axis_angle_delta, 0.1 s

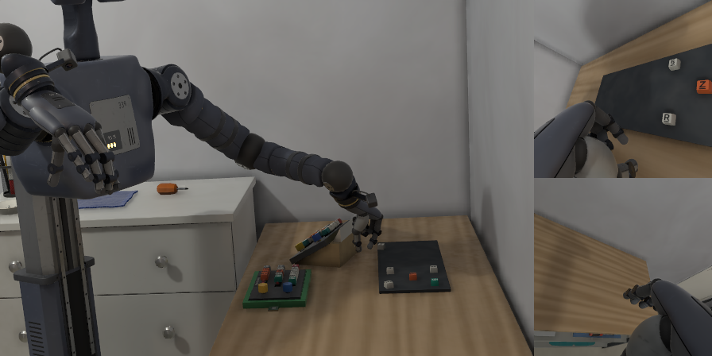R 436 -428 442, 0 0 -100, 100 0 0, 96, tips 15 -12 123, 21 106 124, 4 106 125, -13 107 122, -28 104 102. L 431 501 71, -21 5 -98, -36 -93 3, 11, tips 15 -28 124, 16 -65 125, 6 -43 74, -10 -40 66, -22 -39 60. Base. Camera 1297 -1281 675, -53 83 -21, 85 52 -7

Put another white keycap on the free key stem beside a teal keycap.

right position: -0.1 0.0 0.0
left position: -0.3 5.4 0.0; rotation: 0.17 0.29 0.94 11.2; gripper: 1.1; thumb: 0.0 0.0 0.0; index: 0.0 0.0 0.0; middle: 0.0 0.0 0.0; ring: 0.0 0.0 0.0; little: 0.0 0.0 0.0
base: 0.0 0.0 0.0
